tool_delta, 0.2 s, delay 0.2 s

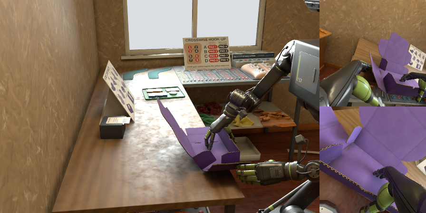R 265 659 1242, 18 98 3, -98 18 -9, 96, tips 18 -11 122, 21 104 125, 4 107 125, -13 107 122, -28 104 102. L 326 611 982, -27 42 87, 95 1 30, 96, tips 15 13 123, 20 -105 124, 4 -106 125, -13 -107 122, -27 -102 103. Base. Camera 1447, -1 36 93, 100 2 0

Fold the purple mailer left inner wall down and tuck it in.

R500497513507500499491t499502501i500502500m502493503r500500500l500500500 L536475521484505505500t500500500i502498499m500500500r500500500l500499499 B500500500
